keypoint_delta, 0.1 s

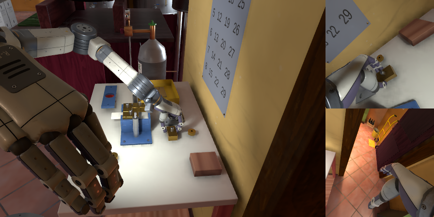R -102 200 177, 0 100 0, 92 0 -38, 96, tips 15 -12 123, 21 106 124, 4 106 125, -13 107 122, -28 104 102. L 53 573 708, 7 100 1, -99 7 -14, 33, tips 15 -20 125, 24 -68 126, 6 -68 126, -10 -40 66, -22 -39 60. Base. Camera 598, 2 56 83, 100 -3 0

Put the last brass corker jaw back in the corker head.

L500500500517499502482502497t502476494i499510497m500508496r500500497l501500498 B500500500
